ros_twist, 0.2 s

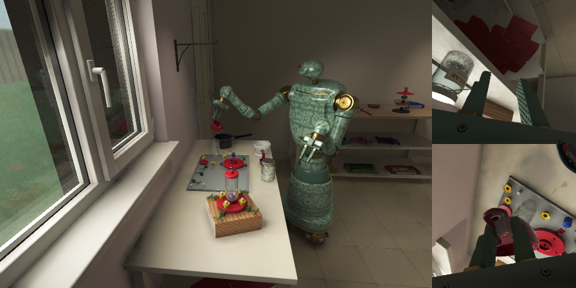R 667 -368 1056, 55 11 -82, -83 10 -55, 20. L 487 269 921, 57 -4 -82, -10 99 -11, 36. Base. Camera 1584 1045 1525, -50 -78 -37, -83 55 -4

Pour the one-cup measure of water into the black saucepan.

right_twist: {linear: {x: 0.000, y: 0.000, z: 0.000}, angular: {x: 0.00, y: 0.00, z: 0.00}}
right_gripper: {position: 0.000}
left_twist: {linear: {x: 0.000, y: 0.000, z: 0.000}, angular: {x: 0.00, y: 0.00, z: 0.00}}
left_gripper: {position: 0.036}
cmd_vel: {linear: {x: 0.081, y: 0.078}, angular: {z: 0.02}}
